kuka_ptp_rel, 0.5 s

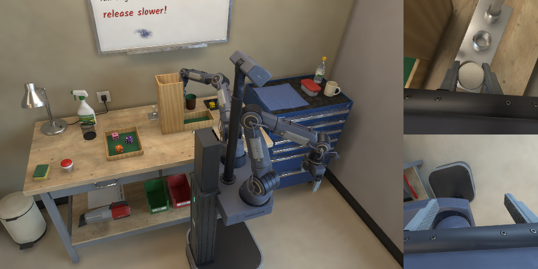R joints 72 -39 44 122 9 77 -25, 249 -269 394, 0 0 -100, -15 -99 0, 110. L joints 80 46 -53 50 15 75 86, -142 749 251, -46 -14 -88, -29 96 0, 35. Torso joints 567. Base. Camera -556 -1009 1435, 26 73 -63, 95 -32 3

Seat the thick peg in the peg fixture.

L: PTP_REL {A1 -0.36, A2 0.73, A3 0.08, A4 1.42, A5 0.09, A6 -2.06, A7 0.47}
L: GRIP(0.3)
